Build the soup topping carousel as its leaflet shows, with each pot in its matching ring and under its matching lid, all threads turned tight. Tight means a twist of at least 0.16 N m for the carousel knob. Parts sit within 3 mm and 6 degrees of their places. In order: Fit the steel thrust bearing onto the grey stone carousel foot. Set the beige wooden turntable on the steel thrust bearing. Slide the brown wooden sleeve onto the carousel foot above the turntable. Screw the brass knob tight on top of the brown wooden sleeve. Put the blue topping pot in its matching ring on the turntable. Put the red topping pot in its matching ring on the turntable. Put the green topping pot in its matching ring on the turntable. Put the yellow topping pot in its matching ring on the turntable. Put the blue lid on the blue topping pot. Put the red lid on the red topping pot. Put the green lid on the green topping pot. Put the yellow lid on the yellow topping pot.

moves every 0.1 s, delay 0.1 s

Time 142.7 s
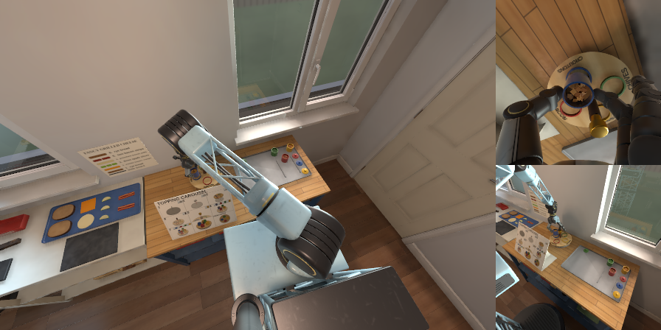C556 R402759414500600501522499598050t500462676i530600675m500535678r470599675e446602353

hold
R500502501
R500506501
R501509501500500501500
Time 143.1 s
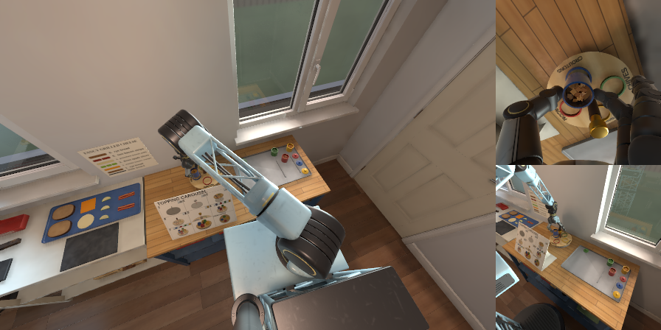C556 R402760415500600501522499598050t500462676i530600675m500535678r470599675e446602354

R501509501
R501507501
R500507500
R500506500
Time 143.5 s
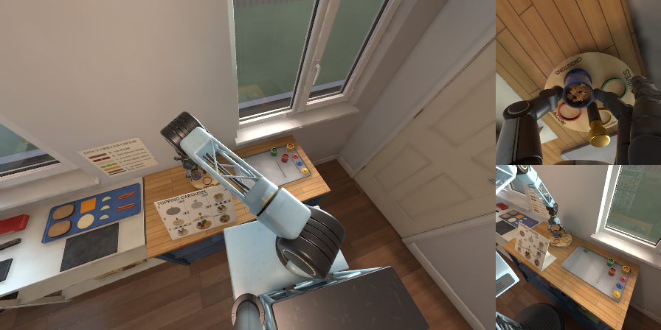C556 R402763415499600501522500598050t500462676i530600675m500535678r470599675e446605355

R501506500
R501505501
R500505500
R500503500
